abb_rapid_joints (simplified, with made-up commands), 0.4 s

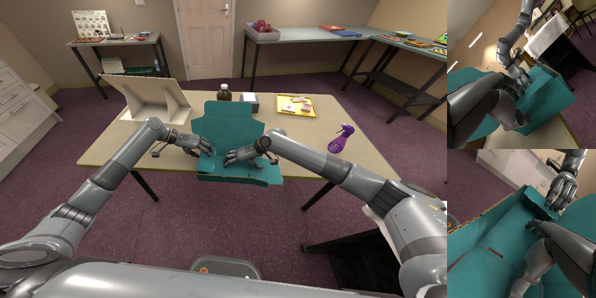R joints 48 45 -59 95 89 -56 -44, 536 -44 719, 0 1 -100, 1 100 1, 96, tips 17 -37 106, 32 130 107, 6 131 107, -21 131 104. L joints 19 42 -15 101 98 -72 -67, 538 147 790, 14 -37 -92, -1 93 -38, 43, tips 17 -23 123, 27 -83 125, 6 -82 125, -15 -73 121. Torso joints 557. Base. Head 6 49. Camera 122 7 1310, 66 6 -75, 10 -100 0
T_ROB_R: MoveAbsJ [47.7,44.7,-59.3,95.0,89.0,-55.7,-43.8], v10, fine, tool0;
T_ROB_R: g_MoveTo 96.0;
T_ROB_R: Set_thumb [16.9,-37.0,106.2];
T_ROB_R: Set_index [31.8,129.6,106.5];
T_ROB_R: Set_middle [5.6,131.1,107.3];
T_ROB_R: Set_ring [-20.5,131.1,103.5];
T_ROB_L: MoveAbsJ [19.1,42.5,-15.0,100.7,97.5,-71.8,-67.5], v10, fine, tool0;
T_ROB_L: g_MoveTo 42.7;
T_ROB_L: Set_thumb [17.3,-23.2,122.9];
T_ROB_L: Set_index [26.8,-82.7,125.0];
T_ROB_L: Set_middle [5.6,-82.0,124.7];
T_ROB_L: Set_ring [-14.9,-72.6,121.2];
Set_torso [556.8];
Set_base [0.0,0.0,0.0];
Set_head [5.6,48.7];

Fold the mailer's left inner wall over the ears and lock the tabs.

T_ROB_R: MoveAbsJ [49.0,45.3,-59.3,96.0,88.9,-58.1,-41.0], v30, fine, tool0;
T_ROB_R: Set_thumb [16.9,-35.0,107.2];
T_ROB_R: Set_index [31.7,129.5,106.6];
T_ROB_R: Set_middle [5.6,120.0,113.9];
T_ROB_R: Set_ring [-20.4,130.3,104.5];
T_ROB_L: MoveAbsJ [19.1,42.4,-15.8,99.9,96.3,-71.6,-67.8], v20, fine, tool0;
T_ROB_L: g_MoveTo 27.6;
T_ROB_L: Set_thumb [17.2,-23.5,122.9];
T_ROB_L: Set_index [26.4,-74.1,124.8];
T_ROB_L: Set_middle [5.6,-75.3,124.7];
T_ROB_L: Set_ring [-15.4,-73.2,121.2];
Set_torso [555.5];
Set_head [5.4,48.7];
